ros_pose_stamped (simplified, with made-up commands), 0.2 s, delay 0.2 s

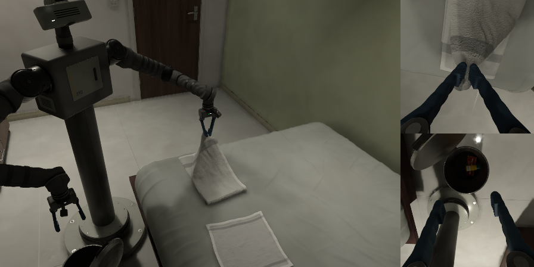R 283 -372 701, 0 0 -100, -42 -91 0, 90. L 535 420 780, 10 -8 -99, -56 -83 1, 3. Camera 1096 -800 1717, -37 73 -57, 88 47 4
right_pose: {position: {x: 0.2833, y: -0.3722, z: 0.7010}, orientation: {x: 0.977, y: -0.215, z: 0.000, w: 0.001}}
right_gripper: {position: 0.0897}
left_pose: {position: {x: 0.5348, y: 0.4197, z: 0.7804}, orientation: {x: 0.955, y: -0.291, z: 0.057, w: 0.022}}
left_gripper: {position: 0.0030}

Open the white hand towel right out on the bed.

right_pose: {position: {x: 0.3106, y: -0.3189, z: 0.7305}, orientation: {x: 0.996, y: 0.024, z: 0.078, w: 0.024}}
right_gripper: {position: 0.0417}
left_pose: {position: {x: 0.5473, y: 0.3936, z: 0.7918}, orientation: {x: 0.979, y: -0.199, z: 0.033, w: 0.020}}
left_gripper: {position: 0.0000}
